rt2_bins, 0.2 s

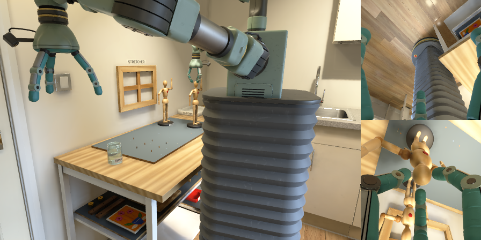R 420 -704 348, 0 2 -100, 25 97 2, 35, tips 0 -25 147, 23 14 146, -21 11 147. L 455 472 406, 0 1 -100, 91 -42 -1, 142, tips 0 82 147, 71 -41 147, -71 -41 147. Base. Camera 15 916 475, 30 -92 -24, -95 -31 0

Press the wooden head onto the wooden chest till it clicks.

0 128 128 132 127 128 128 190 128 128 128 127 128 128 128 128 128 128 128 128 128 128 128 0 128 128 128 128 128 128 128 128 128 128 128 128
